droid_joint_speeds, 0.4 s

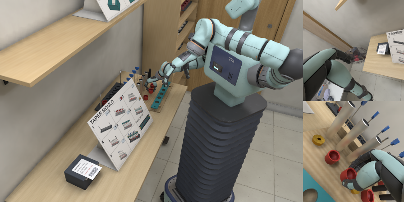R joints -40 21 16 122 26 -65 56, 178 -473 51, 0 0 -100, 72 -69 0, 26, tips 12 18 104, 18 56 106, 3 57 105. L joints 123 64 -86 108 122 -95 100, 439 114 551, 0 0 -100, -100 0 0, 81, tips 13 10 103, 18 -89 104, 3 -90 105. Torso joints 430. Base. Camera 949 743 1067, -43 -67 -61, -86 51 5

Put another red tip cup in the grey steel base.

[-0.02, 0.01, 0.03, 0.09, 0.07, -0.09, 0.02, 0.87, 0.000, 0.000, 0.000, 0.000, 0.000, 0.000, 0.000, -0.002, -0.003, 0.00, 0.00, 0.00, 0.00, 0.00, 0.00, 0.00, 0.00, 0.000, 0.000, 0.000, 0.000, 0.000, 0.000, 0.000, 0.000, 0.000, 0.000, 0.000, 0.000, 0.000]
